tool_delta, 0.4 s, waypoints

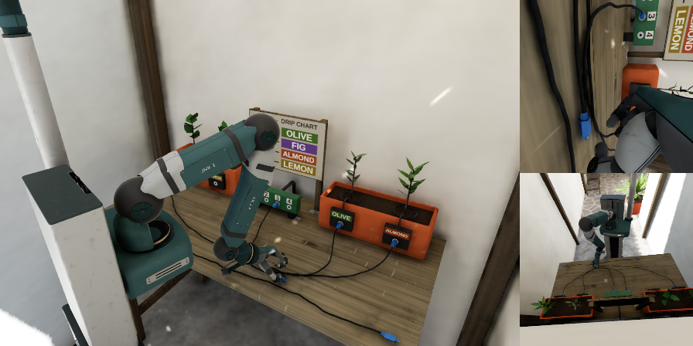R 67 813 857, 67 69 -27, 40 -3 92, 15, tips 17 26 106, 17 68 108, 6 43 74. Base. Camera 847, -1 46 89, 100 1 0

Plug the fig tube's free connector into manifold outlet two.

R531502515497500500501t500500500i500500500m500500500 B500500500
